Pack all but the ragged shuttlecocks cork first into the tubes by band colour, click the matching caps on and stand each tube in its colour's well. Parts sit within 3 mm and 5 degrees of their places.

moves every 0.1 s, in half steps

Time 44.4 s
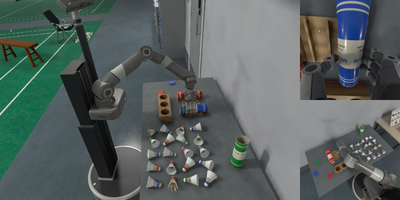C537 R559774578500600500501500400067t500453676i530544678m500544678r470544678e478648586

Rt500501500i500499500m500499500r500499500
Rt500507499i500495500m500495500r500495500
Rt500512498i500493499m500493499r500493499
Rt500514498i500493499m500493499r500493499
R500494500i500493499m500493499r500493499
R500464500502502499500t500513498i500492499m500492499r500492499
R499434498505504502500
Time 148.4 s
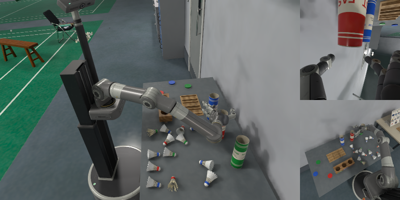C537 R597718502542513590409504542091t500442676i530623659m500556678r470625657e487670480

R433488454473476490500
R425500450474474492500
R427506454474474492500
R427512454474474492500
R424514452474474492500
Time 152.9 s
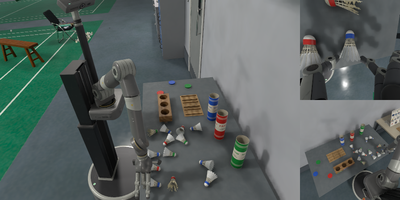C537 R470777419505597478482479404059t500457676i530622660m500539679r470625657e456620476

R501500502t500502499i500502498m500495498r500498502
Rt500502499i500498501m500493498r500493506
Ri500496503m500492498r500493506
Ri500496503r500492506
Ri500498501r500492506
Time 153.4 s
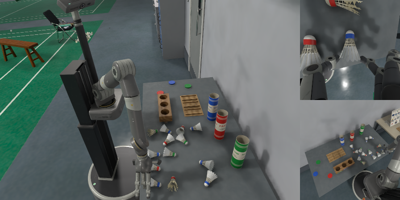C537 R470777419505597478482479404059t500457676i530614666m500539678r470618662e456620476

Rm500494499r500492506
Ri500502498r500492505
R500494500
R503464501504504501500i500505497r500495503
R506434506508508499500
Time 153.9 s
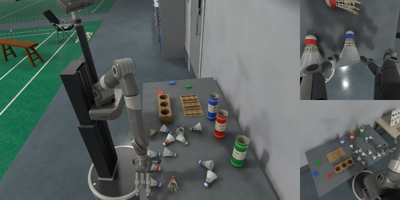C537 R470773419504598479481480404059t500456676i530609669m500539678r470607669e457618479

R526428525515516501500e517466562
R545436544522524503500
R559446554525528504500i500499500
R562452557527530503500
R561456559526528502500i500498501
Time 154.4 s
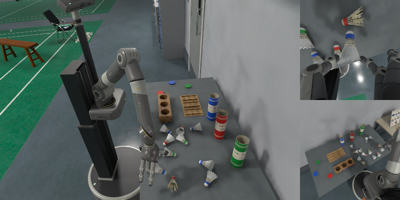C537 R482757431501600497460498408059t500456676i530612667m500539678r470606671e462612494

R561458559526528502500i500495503
R562460561527528503500
R563460560529528503500i500495503
R564462562528528501500
R562464563526528502500
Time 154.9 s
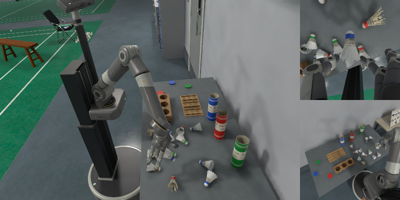C537 R499745449501598521437517424059t500456676i530607670m500539678r470606671e464611499

R562464563526528502500
R564464562528528501500
R563466560528528501500
R562466563528528501500
R562466563527530499500
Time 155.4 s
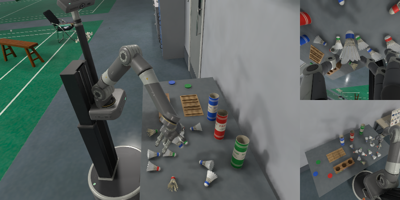C537 R516735467508590542419530449059t500456676i530606670m500539678r470606671e464611500

R562468563527530499500
R562468563528528501500
R565468564528528501500
R563468565528528501500
R561468566527528499500
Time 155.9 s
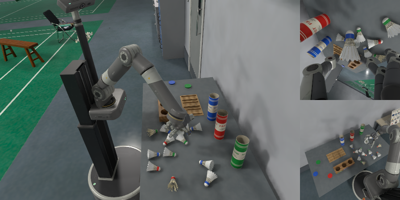C537 R533726485520578559409537482059t500456676i530606670m500539678r470606671e464611500

R563470565525528500500
R563470565526530502500
R564470567528530501500
R561470566525528500500
R561472566525528500500
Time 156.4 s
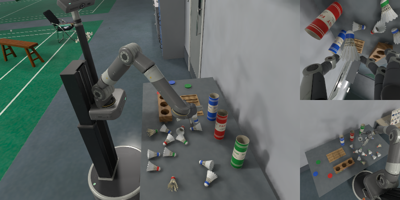C537 R551717503537563568408536516059t500456676i530606670m500539678r470606671e464610502

R562472567525530500500
R562474567525530500500
R561474566525528500500
R562474567526528502500
R564474567526530502500
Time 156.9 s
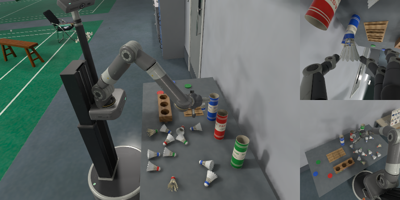C537 R568709522555547569416527548059t500456676i530606671m500539678r470606671e465609506

R562476567525530500500
R562478569525530500500
R562480569523530500500
R562482569523530500500
R563486571526530502500
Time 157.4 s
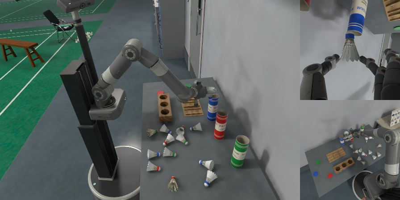C537 R586703541572532561433511574059t500456676i530606671m500539678r470606671e468610512

R562494567524528502500
R546512552519524500500
R528526532516520499500
R513524514511514500500
R506512504
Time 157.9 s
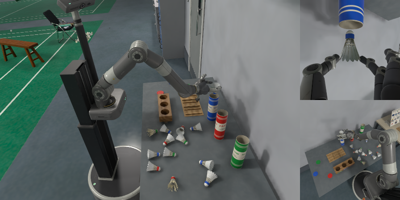C537 R597705553583524550449496586059t500457676i530606671m500539678r470606671e474615517

hold
hold
hold
R498528501502500495500
R498556501506500492500
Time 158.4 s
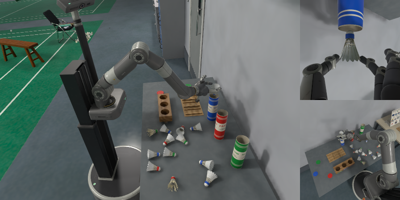C537 R597710553584521550449496586059t500457676i530606671m500539678r470606671e476617516

R502572499504500494500
R502570499
R498556501
R497540499
R499524498
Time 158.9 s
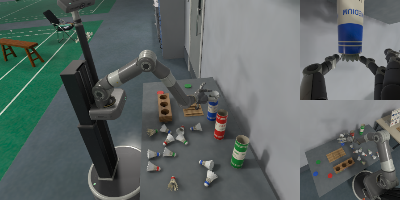C537 R597725553584519551449496586059t500457676i530606671m500539678r470606671e485628514

R499514498
hold
R500500500
hold
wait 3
R499500503
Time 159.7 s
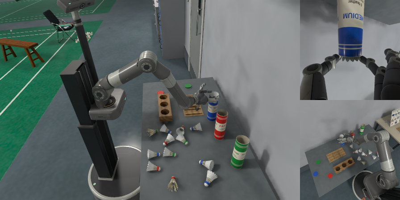C537 R597726553584519550449496586059t500457676i530606671m500539678r470606671e485630513

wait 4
R501500502
hold
hold
hold
Rt500502500m500497500
R500498500t500501500m500499500
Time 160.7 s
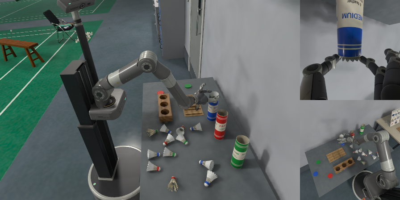C537 R597726554584519550449496586059t500456676i530606671m500539678r470606671e485630514

Rt500498500m500502500
Rt500497500m500503500
Rt500495500m500504500
Rt500492500i500505497m500509500r500505497
Rt500486500i500512492m500515500r500512492
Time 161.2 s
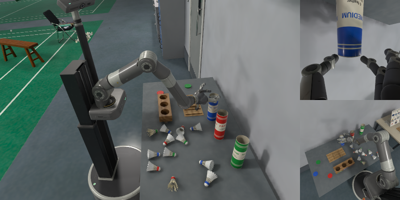C537 R597726554584519550449496586069t500452676i530607670m500544678r470607670e485630514

Rt500489500i500514490r500514490
Ri500512491r500512491
Ri500508494r500508493
Ri500505496r500505496
R500498500r500503497
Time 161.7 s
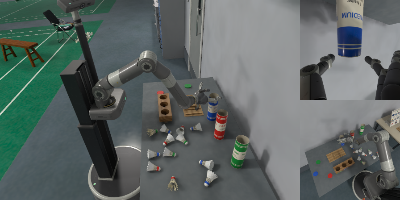C537 R597726554584519550449496586092t500442676i530624658m500556678r470623658e485630514

hold
R498498501i500501499
R500486500499502504500
R500466500497504516500
R491462493496504525500
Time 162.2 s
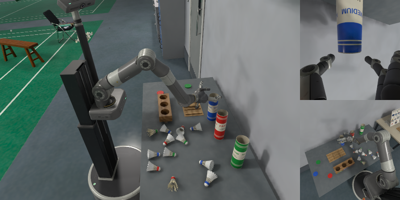C537 R597722554584524549451494587092t500441676i530624658m500556678r470624657e483625516

R476472479494506532500
R469494464493508534500
R465518459495508535500
R467536461495506535500
R468544463494506536500
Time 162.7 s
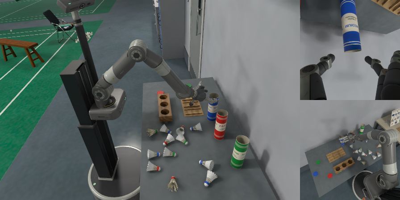C537 R589724545575551542460484590092t500441676i530623658m500556678r470624657e473613517

R469544464493506534500
R469544466493508534500
R472548468495508535500e508504518
R474550469495508535500e518510540
R475554471493506534500e523516549
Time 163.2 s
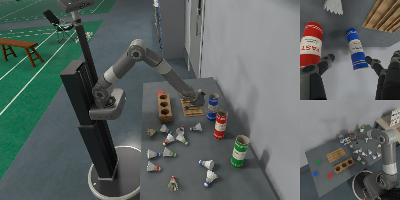C537 R581737535557574534472478594092t500441676i530623658m500556678r470624657e474614520

R476554473493506534500e528522550
R476556473494508536500e532530548
R478556474494508536500
R479560478494508536500
R483562481493508534500
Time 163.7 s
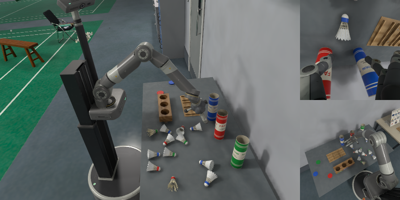C537 R574753527532591527486477596092t500441676i530623658m500556678r470624657e483623531

R489558487494506532500
R496548495496506525500
R500534500496504518500
R501518502
R500506500499502503500
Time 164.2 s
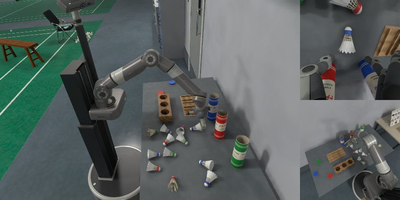C537 R572764526514597522495479598092t500441676i530623658m500556678r470624657e491635537

hold
hold
hold
R500528500t500508500m500492500
R497554499502502499500t500511500m500489500
